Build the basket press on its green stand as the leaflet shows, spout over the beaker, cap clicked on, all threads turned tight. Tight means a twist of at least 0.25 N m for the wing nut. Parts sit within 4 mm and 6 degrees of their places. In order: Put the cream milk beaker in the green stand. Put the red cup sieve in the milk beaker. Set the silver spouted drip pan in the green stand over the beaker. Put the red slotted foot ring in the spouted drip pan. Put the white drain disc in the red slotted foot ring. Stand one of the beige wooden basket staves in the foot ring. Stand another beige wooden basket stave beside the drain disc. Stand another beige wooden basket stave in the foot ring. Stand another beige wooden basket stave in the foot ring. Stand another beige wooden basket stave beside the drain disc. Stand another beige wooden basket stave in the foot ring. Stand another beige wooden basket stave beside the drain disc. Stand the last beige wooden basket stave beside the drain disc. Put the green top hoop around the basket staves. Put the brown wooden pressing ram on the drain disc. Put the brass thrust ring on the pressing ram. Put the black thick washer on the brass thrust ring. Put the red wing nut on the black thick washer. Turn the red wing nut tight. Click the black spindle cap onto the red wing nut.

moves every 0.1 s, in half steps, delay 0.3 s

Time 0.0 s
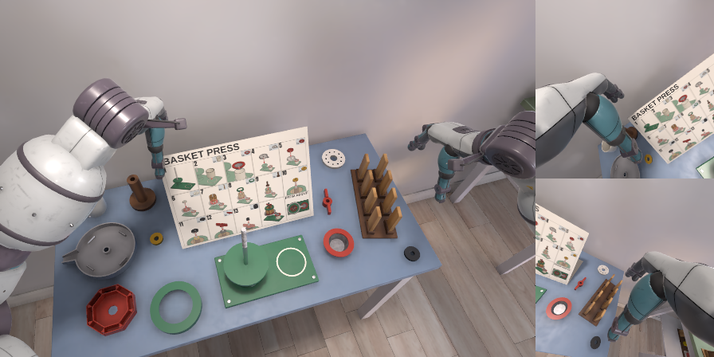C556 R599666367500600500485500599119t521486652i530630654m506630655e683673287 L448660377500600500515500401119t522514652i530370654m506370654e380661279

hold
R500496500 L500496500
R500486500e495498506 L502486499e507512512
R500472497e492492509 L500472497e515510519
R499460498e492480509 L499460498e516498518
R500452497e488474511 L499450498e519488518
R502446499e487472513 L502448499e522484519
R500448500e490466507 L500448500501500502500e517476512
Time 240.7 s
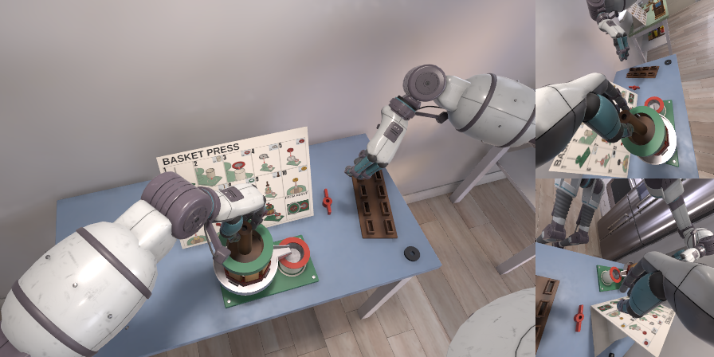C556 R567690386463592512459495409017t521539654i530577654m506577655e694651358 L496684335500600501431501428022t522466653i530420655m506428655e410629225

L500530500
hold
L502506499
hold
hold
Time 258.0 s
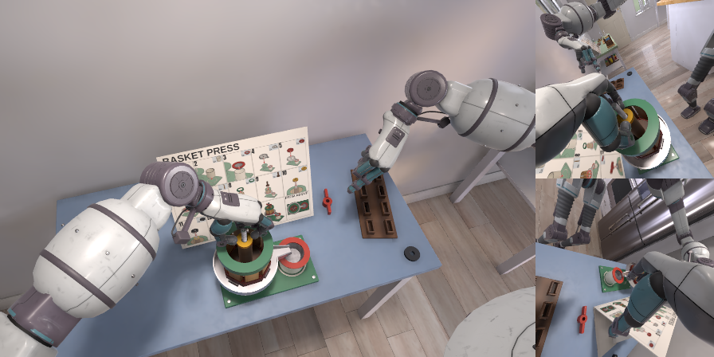C556 R571696383463592512459495409069t522497653i522617656m508554593e699651354 L496695336507599489404503472017t525468634i526418636m508444579e413638240

R563580457491502482500t501510495i500493500e531496471 Lt500506500i499494500m500500501
R563576457490502477500t501511487i500490496 Li499494500m500501506
R563578454488502474500t502511483i501490490 Lt500502499i499496499m500502509
R563574454485504471500t501506488i502490485 L500494503t499499499m500502509
R566576455485504471500t501502494i501496492 L500476500m500500507
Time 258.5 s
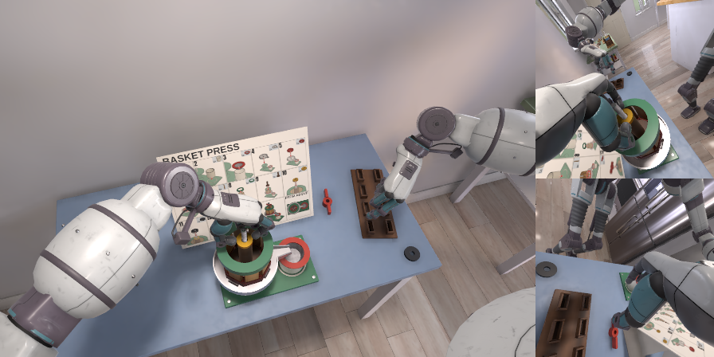C556 R588718372474596508457496410046t522514650i521607655m508554593e708650345 L496695336507599489404503472024t525473634i526413636m508444579e413638240

R567576456488502471500t500500498i501497492 L500452500i500501500m500499505
R567574456488502474500 L500434500t500499500e500470500
R563572457489504478500i501498496 L500430500m500500502e501464502
R555562466491502482500 L498438501
R542548473495502486500 L493450500500500500500
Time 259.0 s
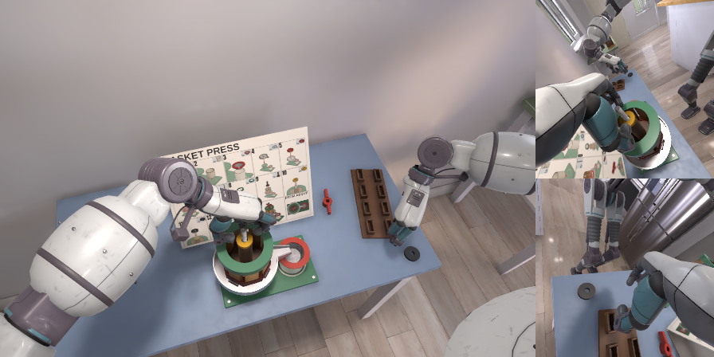C556 R607738360499600497454497411031t524523635i524594639m508554593e711652342 L496688336506599489404503472024t524473633i525411635m508446592e413635240

R523528485497500492500 L477456503500496500500
L458456504501492502500
L433456508501484502500
L413456508503478500500e492482453
L400460508504472502500e491482442
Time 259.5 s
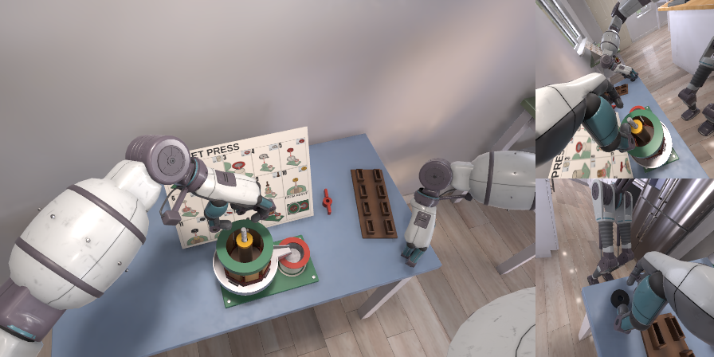C556 R618750353510599491452497412031t524523635i524593637m508554593e713653340 L493673337506599490404503471023t524472633i525412635m508446593e412629238

L396462509504468505500e493482445
L394468510504468505500e495486451
L394468513504470505500
L394474513504470505500
L395474515504470505500
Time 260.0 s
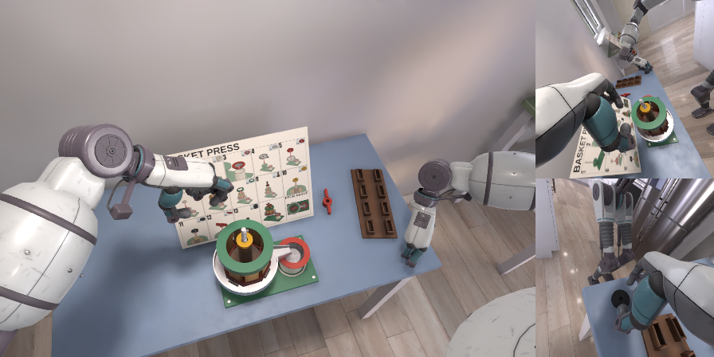C556 R618750353511599491452497412031t524523635i524593637m508554593e712653340 L469663339506600494414502449023t524472633i525412635m508446593e410625224

L395472515502472506500
L400472514502474506500e500484487
L414476513502478506500
L434482510502484506500
L465490507
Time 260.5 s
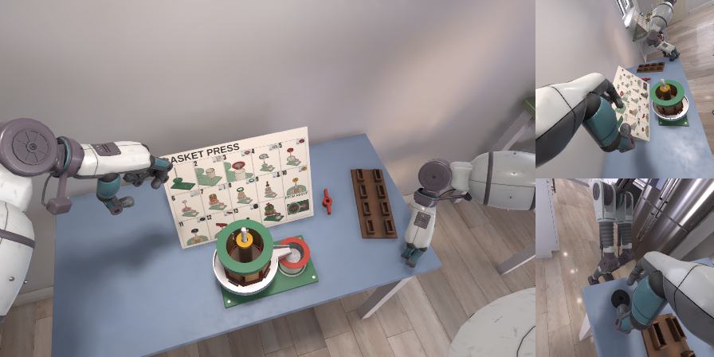C556 R618750353511599491452497412031t524523635i524593637m508554593e712653340 L440655343504600498430501429023t524472633i525412635m508446593e410623218

L488496504501498502500
hold
hold
hold
hold
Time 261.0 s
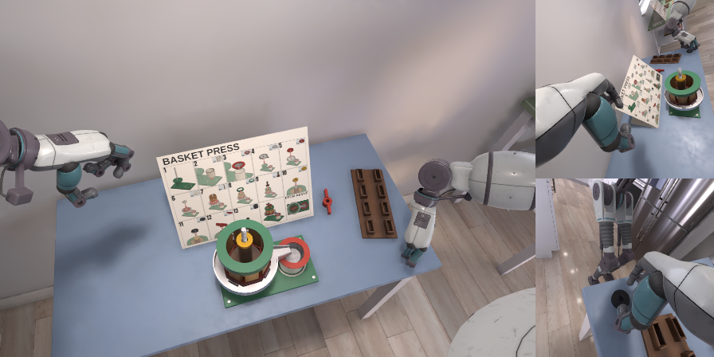C556 R618750353511599491452497412031t524523635i524593637m508554593e712653340 L429652345502600499437501422023t524472633i525412635m508446593e410622218

R500512500
R500524500
R500528500
R500522500 L500500500
R500512500
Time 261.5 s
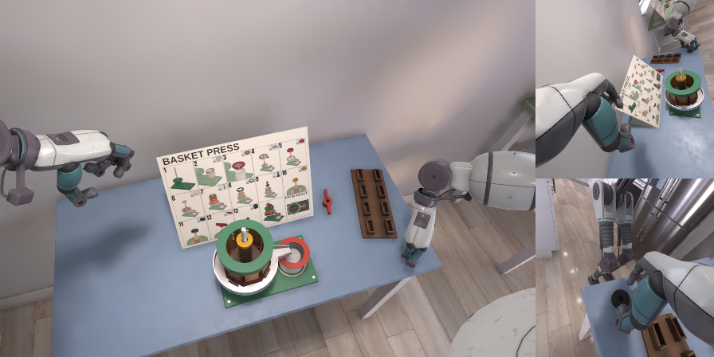C556 R618752353511599491452497412031t524523635i524593637m508554593e712654340 L429652345502600500437501422023t524472633i525412635m508446593e410622218

R500504500502502499500
hold
R500500500500500500500
hold
hold
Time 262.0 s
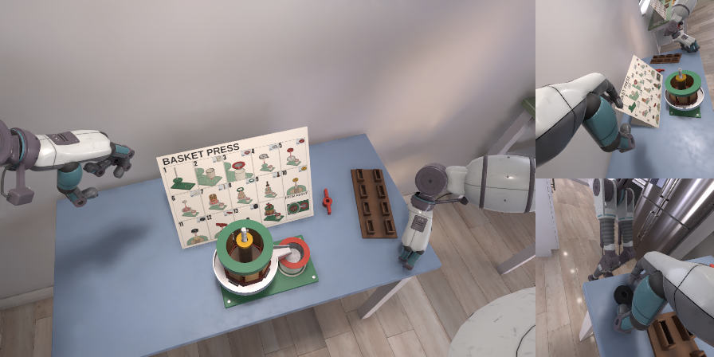C556 R618756353511599492451498413031t524523635i524593637m508554593e711655341 L429652345502600500437501422023t524472633i525412635m508446593e410622218

Rt500502498i500498498
Rt501505498i501495498
hold
Ri501496500
Ri501495500
Rt500504500
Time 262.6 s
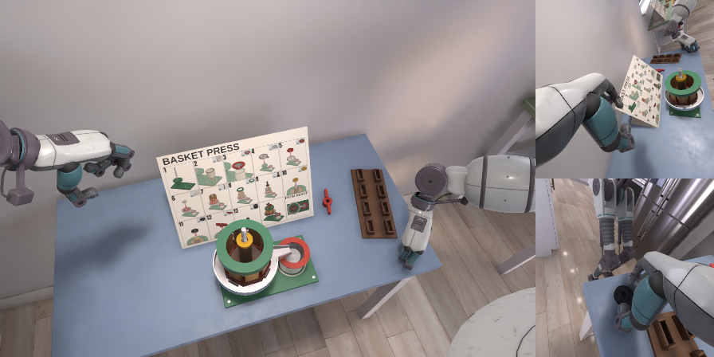C556 R618755353511599491452498413025t524527633i525589635m508554593e711655341 L429652345502600500437501422023t524472633i525412635m508446593e410622218

Rt500499500i499500500
Rt500503499i500498499m500500498
Rm500500497
Rt500504499i501496499m500500496
R500500500
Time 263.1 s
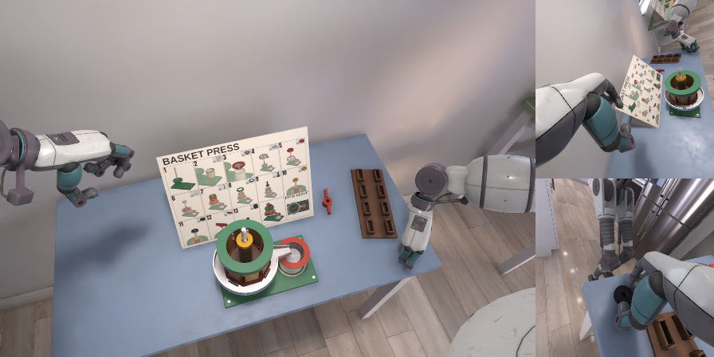C556 R618755353511599491452498413023t524527633i525587635m508554593e711655341 L429652345502600500437501422023t524472633i525412635m508446593e410622218

R502494499m500500498
R500486500t500504499i500495499m500500498
R487478500500504500500t500505499m500500498
R471472495500510500500t500506498i501493498m500500498
R451460492500516500500
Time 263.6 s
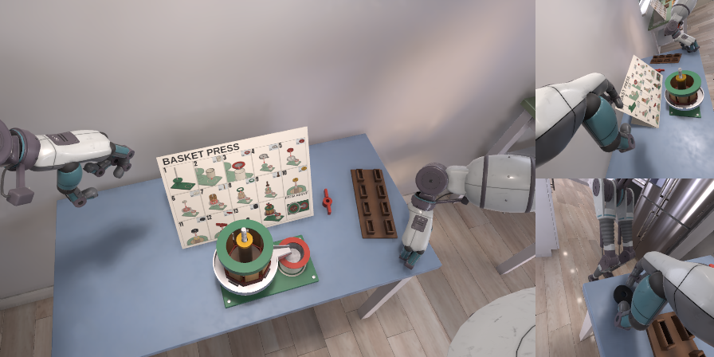C556 R618754353511599491452498413022t524529633i525587635m508554588e712654340 L429652345502600499437501422023t524472633i525412635m508446593e410622218

R436446489500522500500t500507498i501492498m500500498
R423436488500526500500
R417432488500526500500t500508498i501491497m500500498e486496518
R416432486498526501500e481498522
R415432487500526503500t501510497i502490496m500501498e480498523
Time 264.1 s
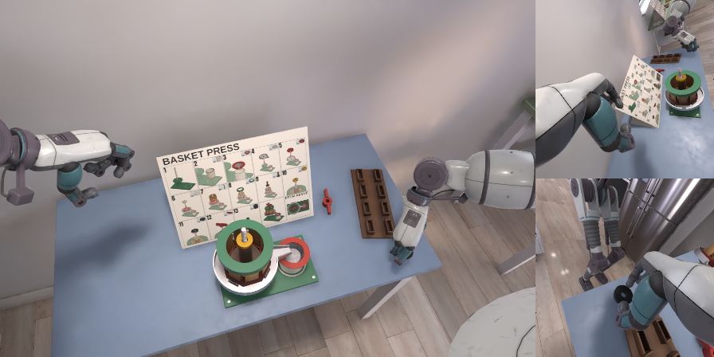C556 R605742350510599490438498421021t524529634i525586636m508554585e710654342 L429652345502600499437501422023t524472633i525412635m508446593e410622218

R413432488500526503500 L500500500
R413432488500524503500t501511496i502488495m500501498
R412434487498522501500
R412434490501524502500t501512496i502487495m500500498
R412434487501524502500
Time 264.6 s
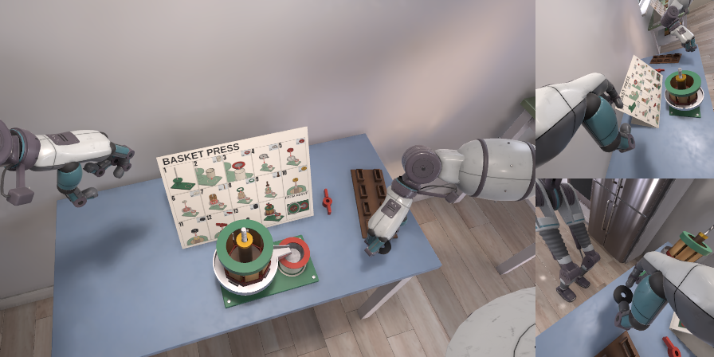C556 R582724347508599488422498437022t524529634i525586636m508555583e703655349 L429652345502600499437501422023t524472633i525412635m508446593e410623218

R413434488500522503500t501514495i502486494m500500498e448502540
R410436488500522503500e441496545
R409438489500522503500
R409438489500520500500
R410438491501520502500
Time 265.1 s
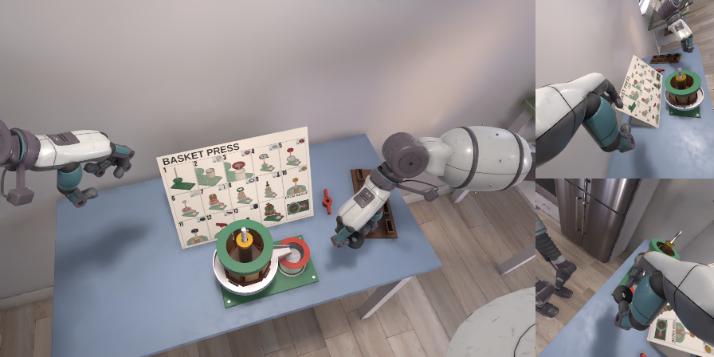C556 R559707344505599487411499455022t524529634i525586636m508556580e690656360 L429652345501600499437501422023t524472633i525412635m508446593e410623218

R409440489501520502500
R409442489500520503500m500500499e416484542
R406442489500520503500e412478540
R406446489501520502500
R403450488501520502500
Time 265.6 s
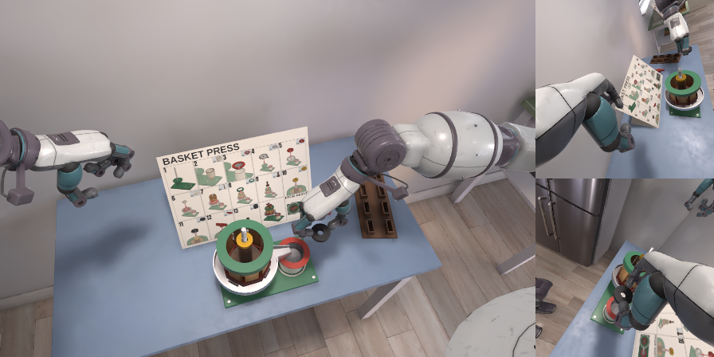C556 R534691341503599486404499472022t524529634i525586636m508556580e668654372 L429652345501600499437500422023t524472633i525412635m508446593e410623218

R402454490501520502500
R402460490501518502500e398476525
R403472488501518502500e401476518
R417488490501514502500e416486512
R437500493501510502500
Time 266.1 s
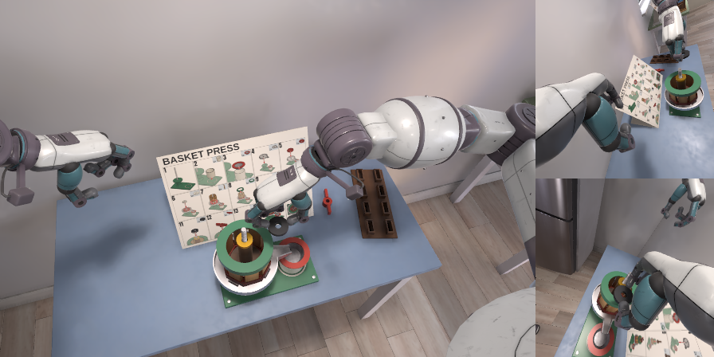C556 R509678338500599486401499490022t524529634i525586636m508556579e641648381 L429652345501600499437500422023t524472633i525412635m508446593e410623218

R466508495
R490504500501502502500
hold
R503500500
hold
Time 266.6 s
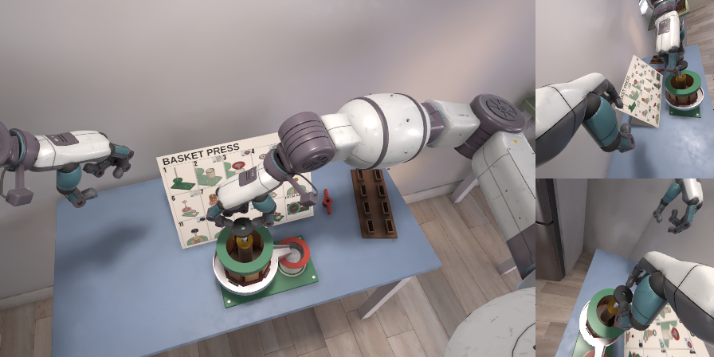C556 R495677336500599486400499498022t524529634i525586636m508556579e627647382 L429652345502600499437501422023t524472633i525412635m508446593e410623218

R501502502502500503500
R502504503504500505500
R504508505504500505500
R504512502502500503500
R503516500
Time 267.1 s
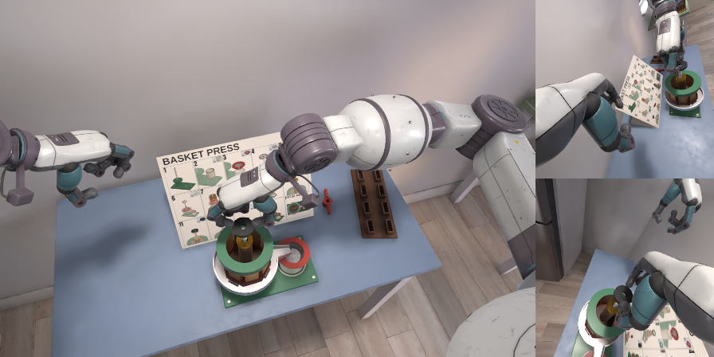C556 R495677336497599488400497498022t524529634i525586636m508556579e628647382 L429652345502600500437501422023t524472633i525412635m508446593e410623218

R499518498
R497522500
R500526500
R501538502
R502550499
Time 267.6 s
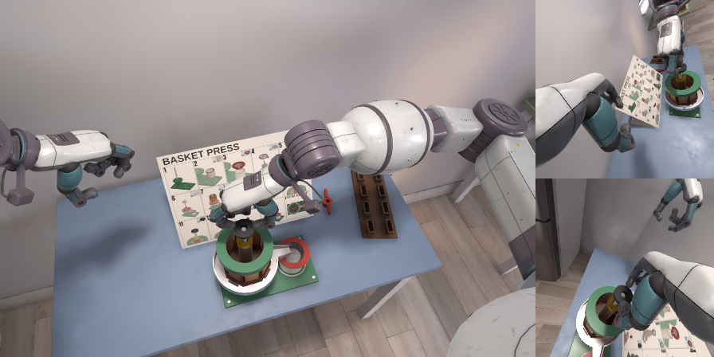C556 R495681337496599489400496498022t524529634i525586636m508556579e630650382 L429652345502600500437501422023t524472633i525412635m508446593e410623218

R500548500e505520496
R500534500
R500516500
hold
hold
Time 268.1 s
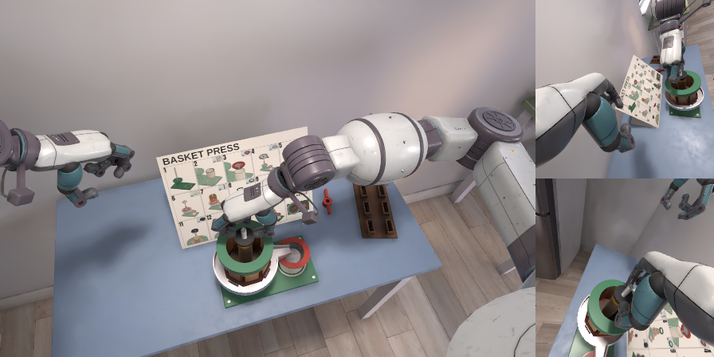C556 R495692337496599489400496498022t524529634i525586636m508556579e631655381 L429652345502600500437501422023t524472633i525412635m508446593e410623218

Rt500507498i501493497
Rt500499500i500499500
Ri500501500
hold
Rt500499500i500502500
Rt500498500i500502500
Rt500497500i499504500m500499506
Rt500498500m500500507
Ri500502499m500500507
Ri500500499m500500507
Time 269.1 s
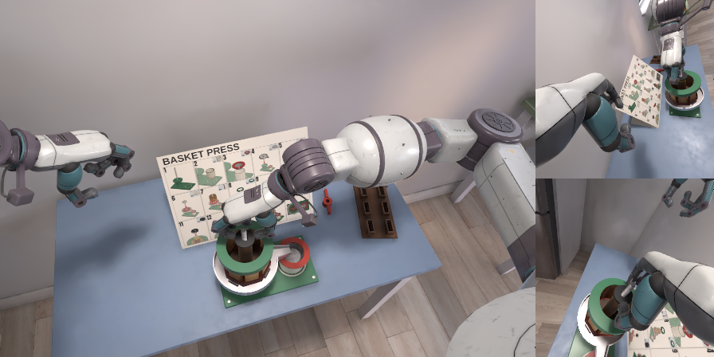C556 R495692336496599489400496498026t524526634i525589636m508555580e631656381 L429652345502600499437501422023t524472633i525412635m508446593e410623218

Rm500499506
Rm500499505
R500488500m500500503
R500466500
R500446500
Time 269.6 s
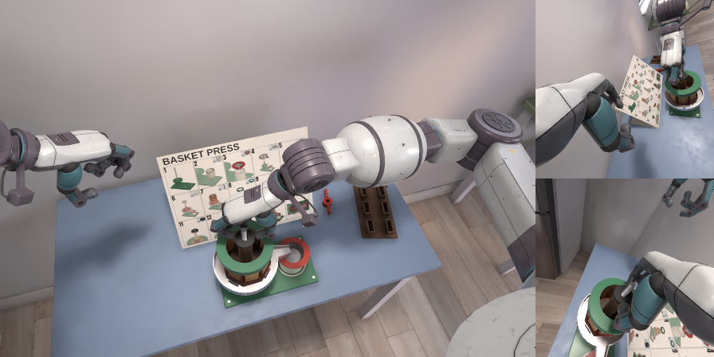C556 R495692336496599489400496498027t524525634i525591635m508554591e631656381 L429652345502600499437501422023t524472633i525412635m508446593e410623218

R500436500
R500436500
R500440500e491460504
R498454501
R499478498
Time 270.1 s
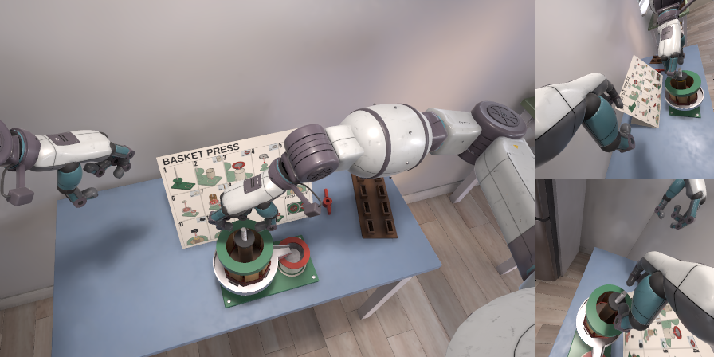C556 R495679337496599489400496498027t524525634i525591635m508554593e630649382 L429652345502600500437501422023t524472633i525412635m508446593e410623218

R500496500500500500500
R500502500
hold
Rt500500501i500501502m500500501
Rt501494509i500509512m499501514
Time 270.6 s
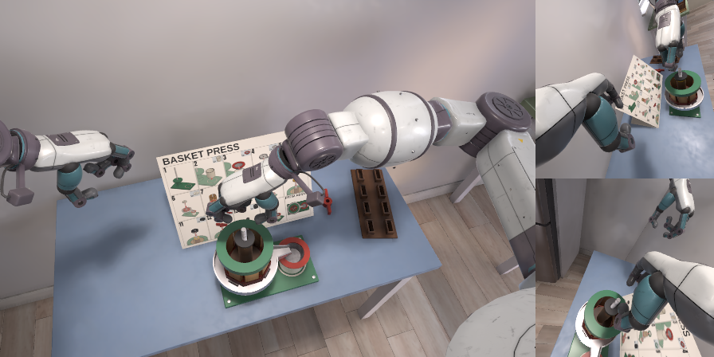C556 R495673337496599489400495498027t524525634i525591635m508554593e629645382 L429652345502600499437501422023t524472633i525412635m508446593e410623218

Rt501480518i501524519m498514539
Rt499469517i503531515m498549555
Rt500469508i505524506m498566545
Rt498481502m499553521
Rt498492499i503506499m500528503
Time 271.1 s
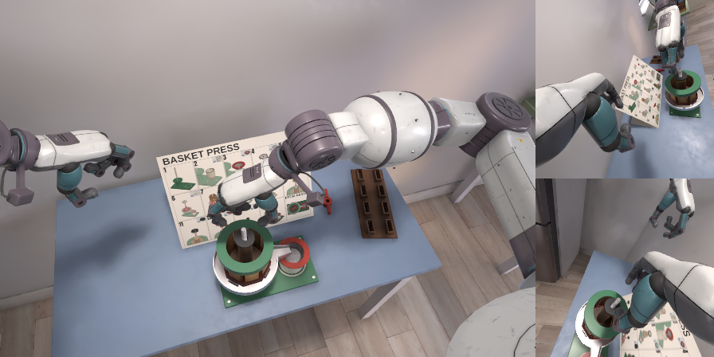C556 R495674337496599489400495498065t525506651i525616654m506569634e629645382 L429652345502600500437501422023t524472633i525412635m508446593e410623218

Rt498497499m500515499
hold
hold
R524498509t499508501i500494501m500493500
R552498518t499512501i500490501m500489500
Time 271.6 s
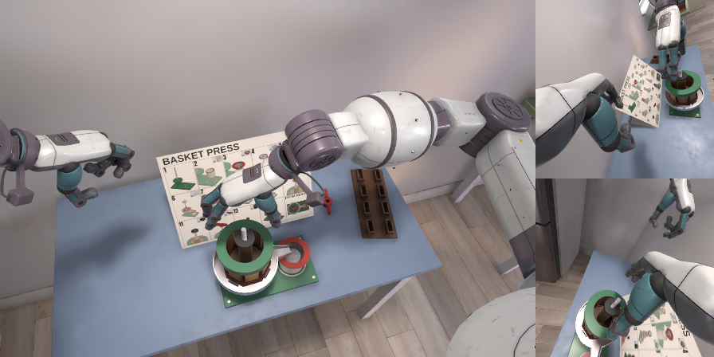C556 R495674337496599489400495498119t522487652i530630653m506629654e629645382 L429652345502600500437501422023t524472633i525412635m508446593e410623218

R579502531500502500500t500514501i500488500m500487500
R592506538t500512500i500490500m500489500e605504483
R598514543497502500500t500511500i500490500m500489500e616504474
R595522546496504501500t500511500i500490500m500489500e616508467
R592530548496504501500t500511500i500489500m500489500e614512461
